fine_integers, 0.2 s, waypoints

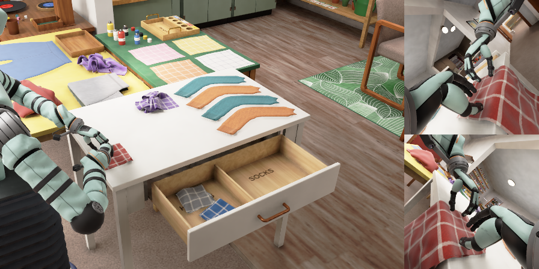R 397 -34 872, 30 37 -88, 54 69 48, 24, tips 13 21 105, 18 58 106, 4 58 105. L 396 36 871, 30 -37 -88, -54 69 -48, 24, tips 13 -21 104, 18 -57 105, 3 -58 105. Base. Camera -34 -1321 1853, 46 70 -55, 84 -54 2
39675,-3418,87155,9416,27358,6898,2437,1331,2072,10455,1798,5758,10560,369,5780,10536,39622,3619,87108,-9483,27375,-6938,2378,1253,-2140,10433,1765,-5746,10536,333,-5811,10515,0,0,0

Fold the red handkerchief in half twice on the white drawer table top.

38738,-3412,87031,9417,27310,7081,2858,1431,1655,10518,1796,5776,10564,367,5712,10490,38675,3558,86885,-9490,27340,-7092,3031,1350,-1453,10530,1762,-5732,10544,327,-5705,10500,-1,-15,0
